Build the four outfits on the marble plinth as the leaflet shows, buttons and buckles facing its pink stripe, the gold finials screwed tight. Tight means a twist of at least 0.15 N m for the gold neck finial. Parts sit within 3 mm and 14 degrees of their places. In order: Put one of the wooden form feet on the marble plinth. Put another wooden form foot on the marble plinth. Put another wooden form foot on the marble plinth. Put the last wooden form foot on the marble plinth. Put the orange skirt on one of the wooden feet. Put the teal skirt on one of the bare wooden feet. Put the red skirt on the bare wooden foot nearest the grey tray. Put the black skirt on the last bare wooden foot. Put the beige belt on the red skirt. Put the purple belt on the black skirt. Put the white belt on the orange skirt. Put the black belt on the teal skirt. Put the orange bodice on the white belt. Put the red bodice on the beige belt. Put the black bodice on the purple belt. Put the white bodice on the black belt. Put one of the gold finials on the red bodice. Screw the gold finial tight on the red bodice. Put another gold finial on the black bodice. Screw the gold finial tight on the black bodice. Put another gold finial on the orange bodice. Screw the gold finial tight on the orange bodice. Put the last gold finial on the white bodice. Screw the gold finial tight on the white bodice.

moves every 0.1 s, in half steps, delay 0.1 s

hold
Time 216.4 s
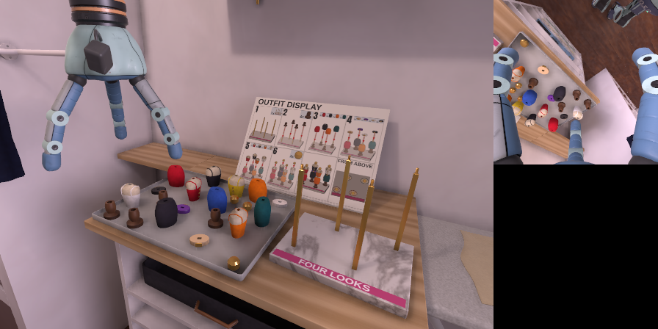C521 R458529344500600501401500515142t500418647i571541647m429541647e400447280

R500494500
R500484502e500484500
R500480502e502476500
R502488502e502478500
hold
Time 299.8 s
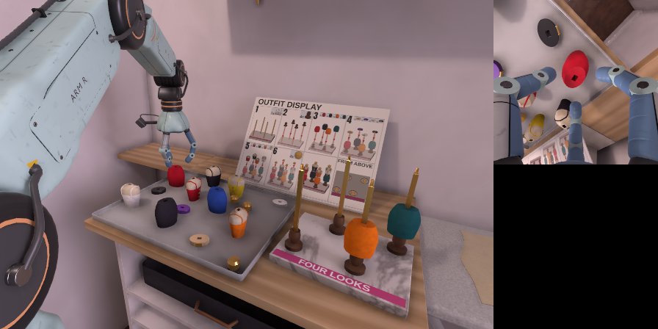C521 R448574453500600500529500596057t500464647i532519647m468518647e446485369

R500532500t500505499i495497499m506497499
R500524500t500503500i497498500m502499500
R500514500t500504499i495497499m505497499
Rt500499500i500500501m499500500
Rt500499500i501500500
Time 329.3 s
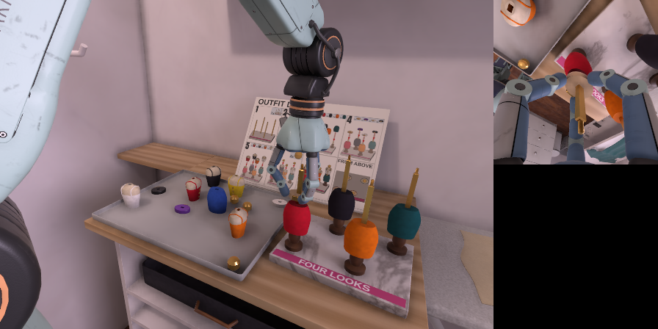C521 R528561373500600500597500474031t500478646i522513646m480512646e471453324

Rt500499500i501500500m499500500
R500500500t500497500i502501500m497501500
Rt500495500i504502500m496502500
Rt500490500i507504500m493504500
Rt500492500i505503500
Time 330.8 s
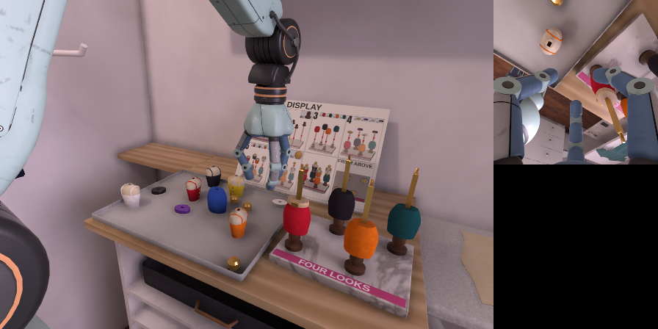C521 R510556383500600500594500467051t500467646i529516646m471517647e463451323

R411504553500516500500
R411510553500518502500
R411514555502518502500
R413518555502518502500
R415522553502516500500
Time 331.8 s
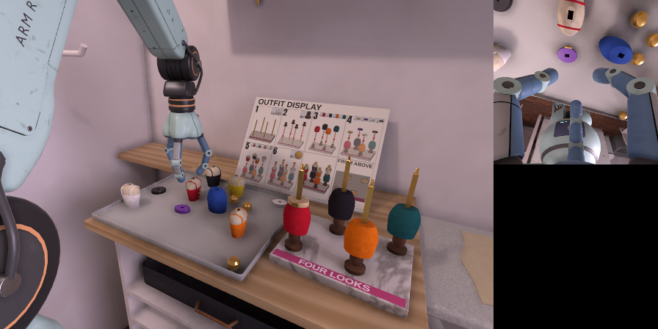C521 R464567411501600499580499441051t500467646i529516646m471517647e452456338

R488536507
R498520502
hold
hold
hold
R500526500
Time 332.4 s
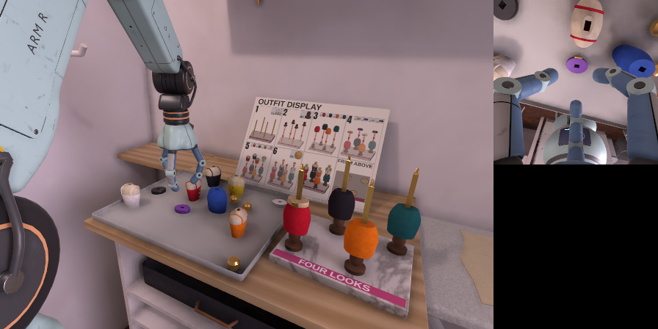C521 R461574413500600500580500440051t500467646i529516646m471517647e451459343

R500552500
R500568500
R500570500
R500558500
R500538500
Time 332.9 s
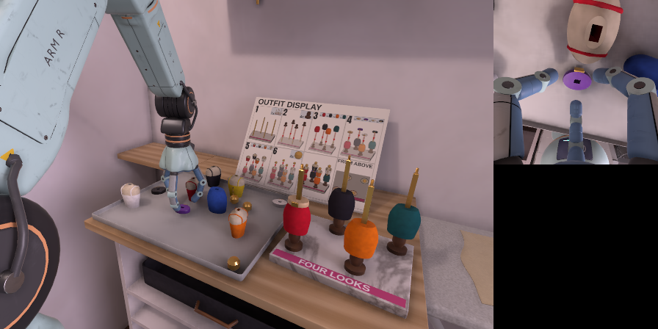C521 R461589413500600500580500440051t500467646i529516646m471517647e452465350

R498518500502500498500
hold
R500504500i501501500
Rt500504500i496498500m503497500
hold
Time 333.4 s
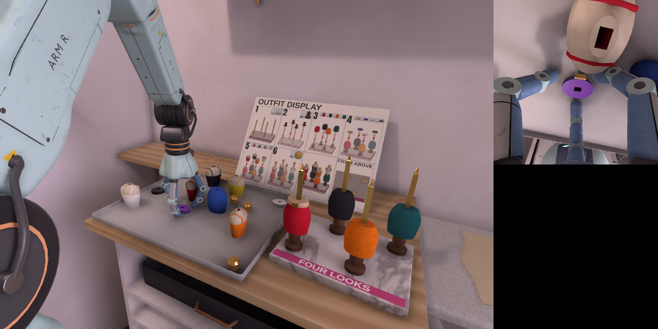C521 R461592413500600501580500440050t500467646i528516646m472517646e452466352

Rt500504500
Rt500504500i496498500m503498500
Rt500504500m503498500
Rt500504500i497498500
Rt500504500i497498500m503498500
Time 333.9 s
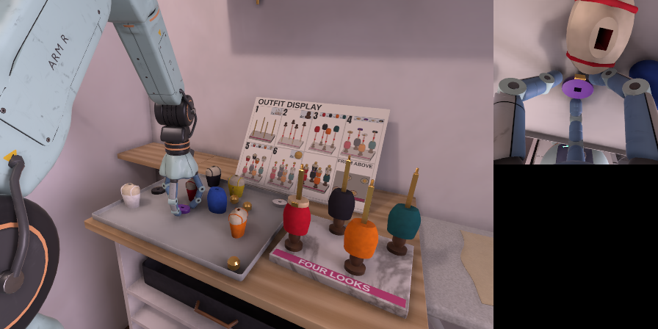C521 R461592413500600501580500440039t500473646i523514646m475514646e452466352

Rt500504501i497498501m503498501
Rt500504501i497498501m503498501
Rt500504500i496498500m504498500
Rt500502499i498499499m502499499
Rt500505498i493496497m507496497
Rt500509496i488493494m512493495
Rt500511495i485492493m515492493
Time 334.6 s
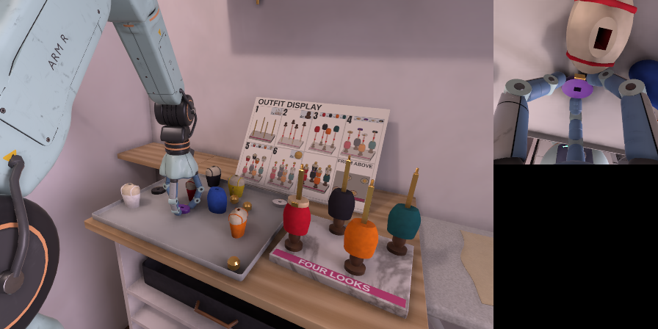C521 R461592413500600501580500440033t500477647i521512647m478513646e452466352

Ri486493494m514492494
hold
hold
R502482498
R508456496500498500500
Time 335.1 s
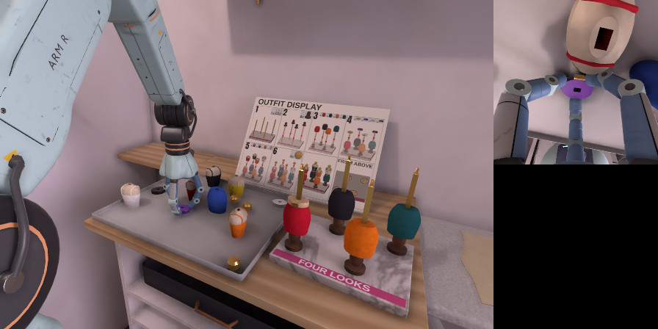C521 R461592413500600500580500440030t500478646i520511646m478512646e452466352

R527432491500484500500
R547422487498470500500
R563426484498452500500
R567438482500438500500
R567446482500430500500
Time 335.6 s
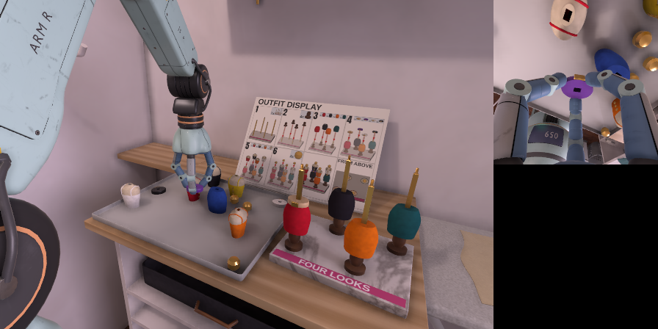C521 R472573410500600501594500465030t500478646i520511646m478512646e454459342

R565452482498428500500
R567458482498428500500
R567460484500428500500
R567462484500426500500
R569462482498426500500
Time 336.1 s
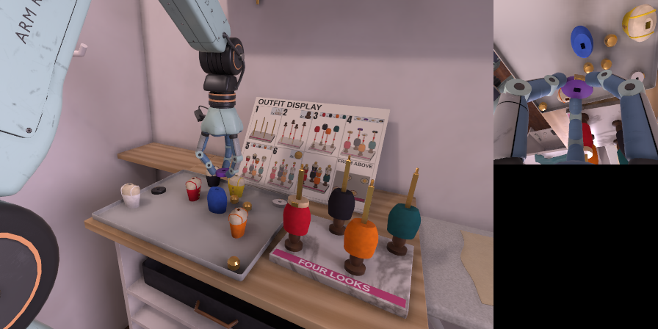C521 R490561405500600501595500531030t500478646i520511646m478512646e459456335

R569464482498428500500i486495494
R569466482500428500500
R571468480500428498500
R571468480500428498500
R571470482500428500500
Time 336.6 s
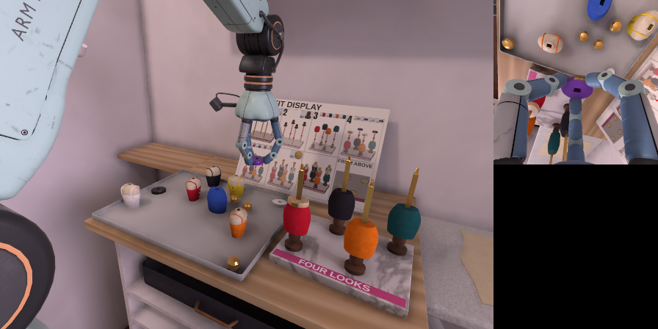C521 R510551400500600501554499584030t500478646i519512646m478512646e465455332

R573470482498428500500
R573472480498428500500
R573474480500428500500
R573474480500428498500
R575476480500428498500
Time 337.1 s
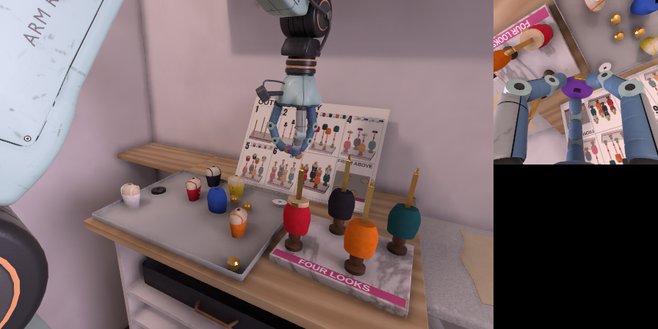C521 R530543394499600500488500599030t500478646i519512646m478512646e473457331

R585474479500434500500
R591476477500442500500
R585482477500460500500
R569492480500478498500
R543508488500490498500
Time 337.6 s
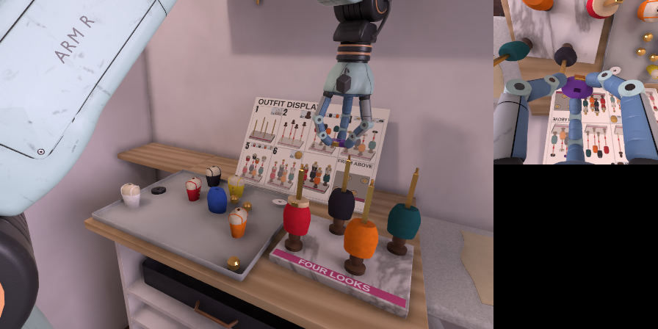C521 R553537388499600500441499581030t500478646i519512646m478512646e485463333

R518520495t500509497i487493494m515493493
R504516500
hold
hold
hold
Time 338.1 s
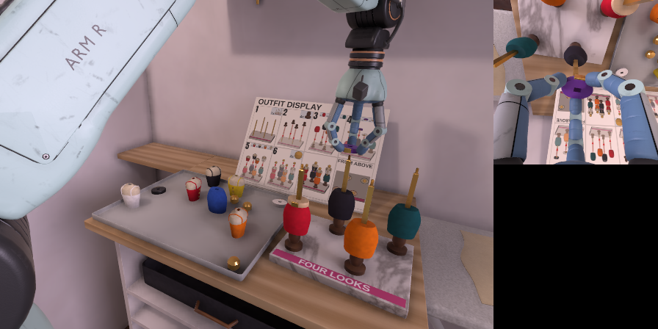C521 R556540387500600500439500579030t500478646i520511646m478513646e488466333

R500504500
R502508498
R504510498
R502510498
R500510500
R500510500i486495494
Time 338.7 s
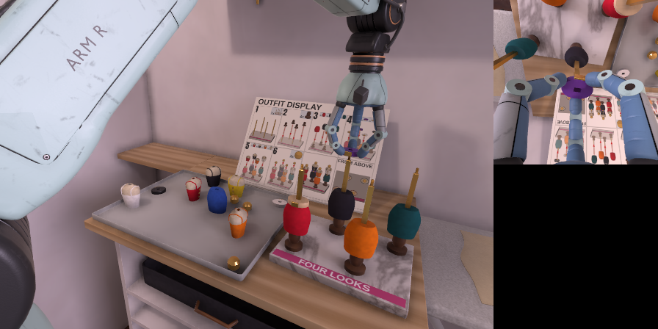C521 R557542387500600500439500579030t500478646i520511646m478513646e489466333

R500512500
R500512500
R500512500
R500512500
R500510500
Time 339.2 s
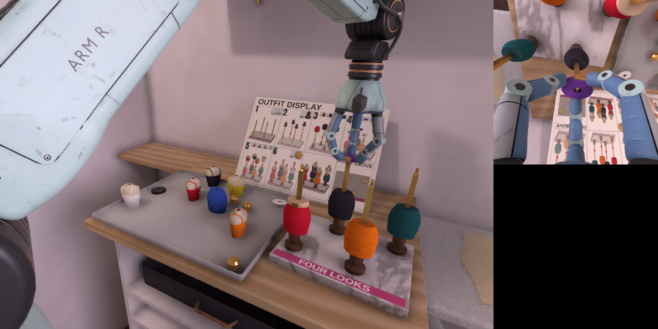C521 R557545387500600500439500579030t500478646i519512646m478513646e489467334

Rt499507498i489496496m513493495
hold
Rt499506498i491497497m512494495
hold
R500508500
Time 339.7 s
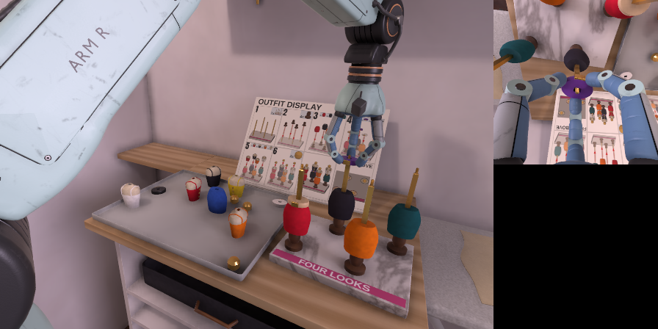C521 R557546387500600500439500579031t500478647i520512646m478513646e489467334

R500532500
R500552500
R500564500
R500560500
R500546500
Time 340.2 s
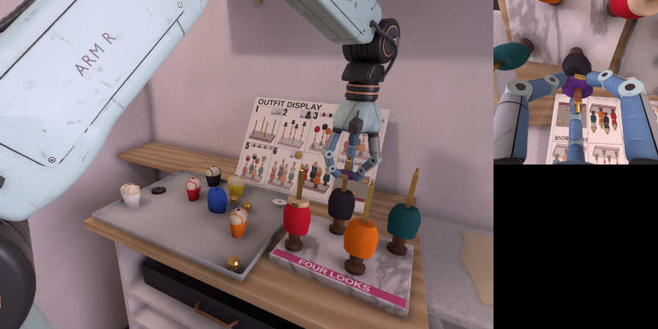C521 R557556387500600500439500579031t500478647i520512646m478513646e491469335

R500528500t500504498i494498498m508496497
R500512500t500501500i499500500m501499500
Rt500498500i501501500m498501500
Rt500496500i503502500m497502500
Rt500491500i507504500m493504500
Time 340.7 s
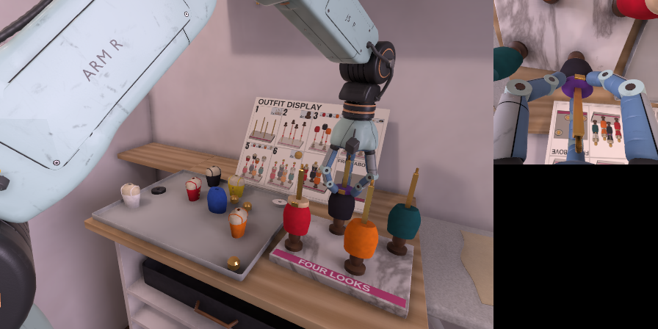C521 R557563387500600500439500579033t500477647i521512647m477513647e492470336

Rt500491500i507504500m493504500
Rt500494500m497502500
Ri502501500
Rm501499500
hold
hold
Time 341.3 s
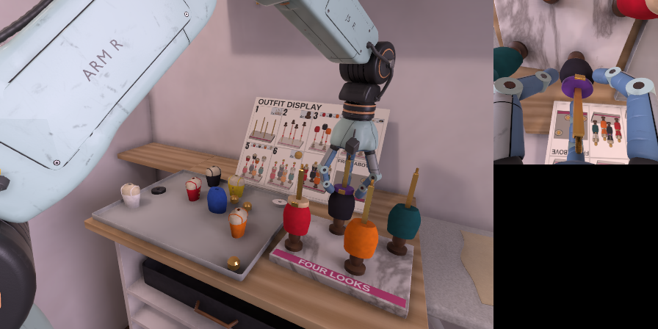C521 R557563387500600500439500579050t500467647i528516647m471517646e492470336

R500478500t500499500i501500500
R500452500
R498424502500498500500m500501500
R496408506500494500500
R485410517500480500500
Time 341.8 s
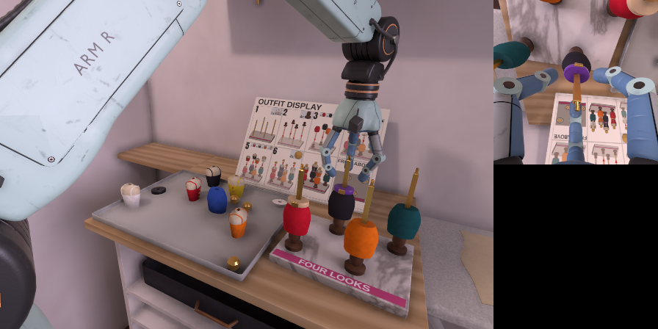C521 R557551387500600501438500579051t500466647i529516647m472517646e490468335

R474428531500466502500
R461460552500454502500
R448492567500444500500
R442524573500436500500
R442544573500432500500
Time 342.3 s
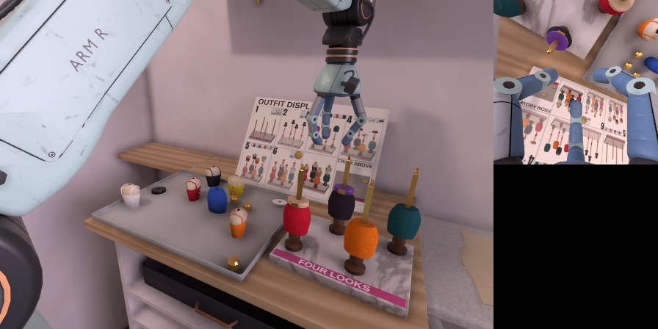C521 R547539399500600500412500547051t500466647i529516647m472517646e485467337

R446558567500430500500
R450568563500430500500
R453576559500432502500
R457578554502436502500
R465580546502448500500
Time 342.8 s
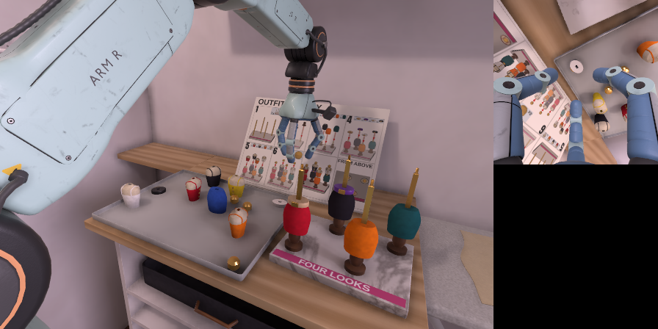C521 R532557417500600499401500484051t500466647i529516647m472517646e482473348

R472578534502464500500
R485564521502482500500
R494544508502494500500
R498522500
hold
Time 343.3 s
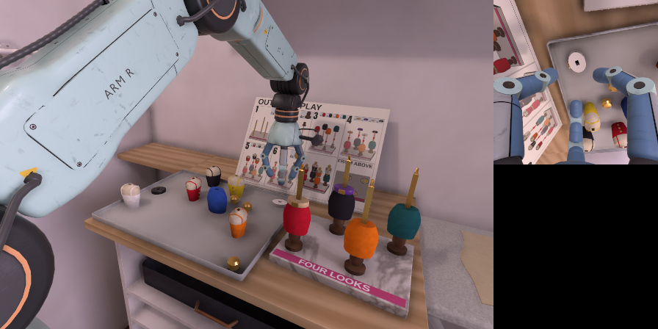C521 R527574424500600500408500461051t500466647i529516647m472517646e482480355

hold
hold
R504524502
R504552502
R502568502
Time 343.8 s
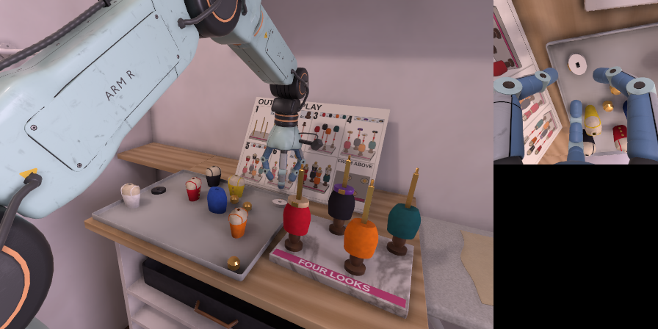C521 R528577424500600500408500462051t500466647i529516647m472517646e482481356

R502570502500500498500
R500558500
R500538498
R500518500
hold
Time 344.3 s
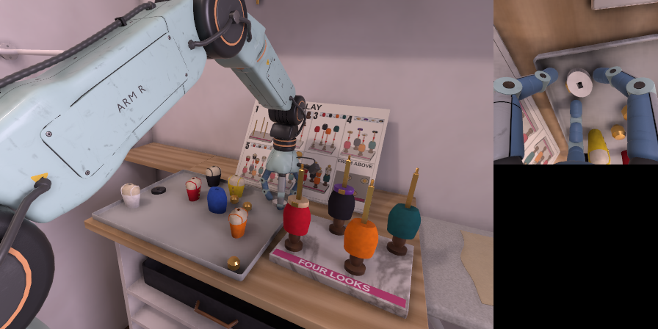C521 R528592424500600500408500462051t500466647i529517647m472517646e485488360

Rt500505500i495498500m503497500
hold
Rt500505500m503497500
Rt500505500i496497500m504498500
Rt500505500i496497500m504498500
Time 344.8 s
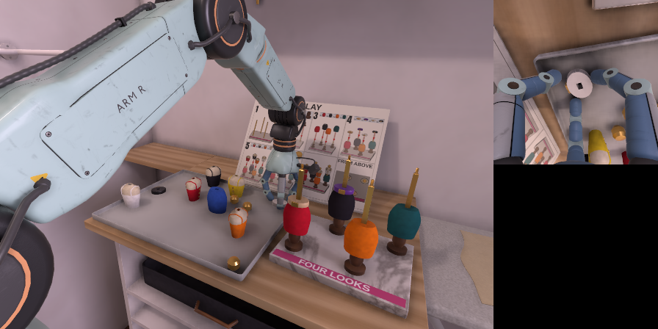C521 R528592424501600500408501462042t500471647i525515647m474515646e485488360

Rt500505500i496497500
Rt500505500i496497500m504498500
Rt500505500i496498500
Rt500502499i497498499m502499499
Rt500506497i492495496m507496497
Rt500510495i487492493m512493494
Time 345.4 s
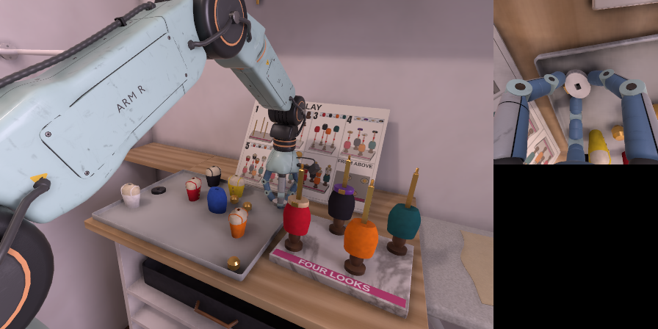C521 R528592424501600500408501462034t500477647i522513647m478513646e485488360

Rt500511495i486492493m513492494
Rt500510496
Ri487492494m513494495
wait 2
R500478498500502500500
R500450496500506500500
